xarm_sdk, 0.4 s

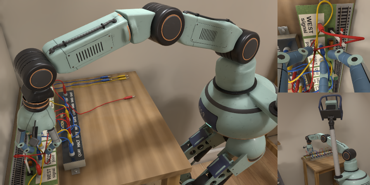R 674 169 92, 18 -11 -98, 82 -53 21, 28, tips 0 -32 147, 15 9 147, -14 8 146. Base. Camera 557 744 612, -24 -80 -55, -96 29 0
arm.set_servo_cartesian([674.5, 168.9, 92.0, 167.9, -0.5, 57.1])
arm.set_gripper_position(167)
arm.move_thumb(0.0, -32.4, 146.6)
arm.move_index(14.7, 8.9, 146.9)
arm.move_middle(-14.2, 8.3, 146.2)
base.move(0.0, 0.0, 0.0)

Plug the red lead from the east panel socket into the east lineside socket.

arm.set_servo_cartesian([674.1, 165.8, 115.5, 167.9, -0.5, 57.1])
arm.set_gripper_position(173)
arm.move_thumb(0.0, -34.0, 146.5)
arm.move_index(14.0, 8.4, 146.9)
arm.move_middle(-14.4, 8.7, 146.2)
base.move(-0.1, 0.0, 0.0)
